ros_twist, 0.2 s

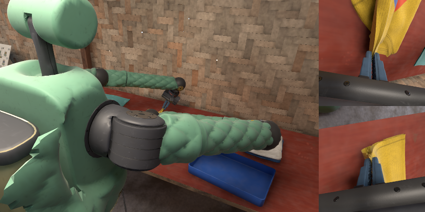R 521 58 848, -4 44 -90, -7 90 44, 4. L 951 97 848, -3 44 -90, -7 89 45, 4. Base. Camera -312 -506 1644, 78 40 -49, 45 -89 0

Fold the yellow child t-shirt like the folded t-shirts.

right_twist: {linear: {x: 0.004, y: -0.057, z: -0.025}, angular: {x: 0.12, y: 0.03, z: 0.01}}
right_gripper: {position: 0.006}
left_twist: {linear: {x: 0.007, y: -0.056, z: -0.029}, angular: {x: 0.13, y: 0.04, z: 0.01}}
left_gripper: {position: 0.000}
cmd_vel: {linear: {x: 0.000, y: 0.000}, angular: {z: 0.00}}
